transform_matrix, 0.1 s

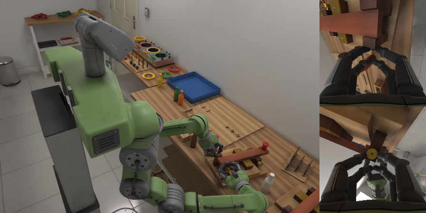R 519 -232 107, 38 84 -38, -89 22 -40, 20, tips 18 -19 146, 18 17 146, -18 7 143, -18 -7 143. L 551 -117 93, 50 -13 -86, -83 20 -51, 8, tips 18 12 146, 18 -12 146, -18 -7 145, -18 4 145. Base. Camera -140 -634 961, 44 67 -59, 85 -52 4
right matrix: 0.254 -0.887 0.385 0.519 -0.496 0.222 0.839 -0.232 -0.830 -0.404 -0.384 0.107; gripper: 0.020; thumb: 0.018 -0.019 0.146; index: 0.018 0.017 0.146; middle: -0.018 0.007 0.143; ring: -0.018 -0.007 0.143
left matrix: -0.240 -0.835 0.496 0.551 -0.971 0.202 -0.129 -0.117 0.007 -0.512 -0.859 0.093; gripper: 0.008; thumb: 0.018 0.012 0.146; index: 0.018 -0.012 0.146; middle: -0.018 -0.007 0.145; ring: -0.018 0.004 0.145
base: 0.000 0.000 0.000

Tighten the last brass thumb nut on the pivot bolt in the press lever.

right matrix: -0.185 -0.966 0.181 0.529 -0.389 0.241 0.889 -0.234 -0.902 0.094 -0.421 0.106; gripper: 0.005; thumb: 0.018 -0.007 0.142; index: 0.018 0.001 0.140; middle: -0.018 0.000 0.140; ring: -0.018 0.001 0.140
left matrix: -0.240 -0.835 0.495 0.551 -0.971 0.203 -0.128 -0.117 0.006 -0.512 -0.859 0.092; gripper: 0.000; thumb: 0.018 -0.003 0.138; index: 0.017 0.010 0.135; middle: -0.018 0.016 0.133; ring: -0.018 -0.018 0.133
